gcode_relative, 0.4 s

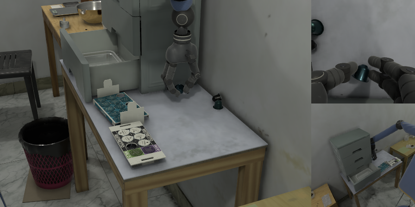R 869 -145 45, 0 1 -100, -100 9 0, 19, tips 0 -22 177, 15 19 177, -15 21 178. Base. Camera 224 -1342 695, 37 81 -46, 91 -42 0

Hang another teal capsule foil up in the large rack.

G91 G1 X-89.1 Y3.6 Z4.2 A0.0 B0.0 C0.0 S4.5
